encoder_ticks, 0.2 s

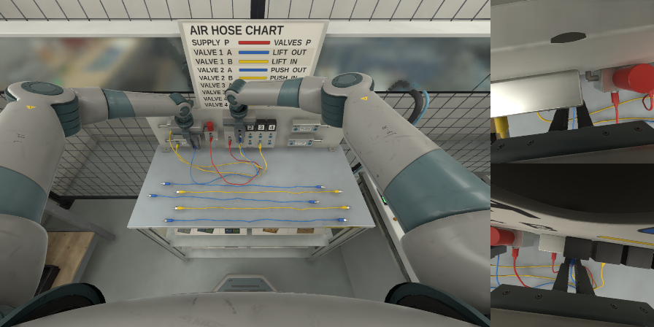R joints 85 3 -108 61 87 -68 60, 735 24 126, 13 0 -99, 1 -100 1, 13. L joints 86 30 -116 74 88 -57 48, 734 241 77, 13 0 -99, 1 -100 0, 16. Torso joints 871. Base. Head 0 53. Camera 134 2 737, 60 0 -80, 0 -100 0
3016,2083,823,2745,3039,1273,2735,13,3024,2384,730,2891,3044,1404,2598,16,871,0,0,2048,2047,2648

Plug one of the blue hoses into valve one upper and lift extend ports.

3015,2085,822,2749,3038,1272,2737,26,3024,2385,730,2893,3044,1404,2599,26,871,0,0,2048,2047,2647
